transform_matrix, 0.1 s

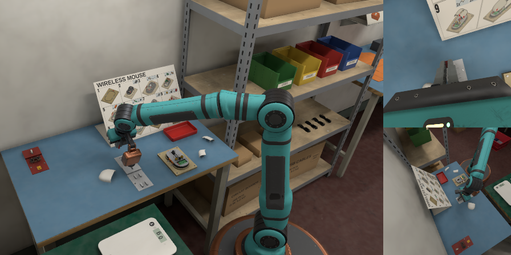R 754 140 876, 38 -20 -90, -48 -88 0, 6. Camera -23 1037 1829, 36 -73 -58, -87 -49 8
matrix: 0.791 -0.477 0.383 0.754 -0.431 -0.879 -0.204 0.140 0.434 -0.004 -0.901 0.876; gripper: 0.006

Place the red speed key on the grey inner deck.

matrix: 0.801 -0.464 0.379 0.683 -0.420 -0.886 -0.197 0.102 0.427 -0.001 -0.904 0.876; gripper: 0.000
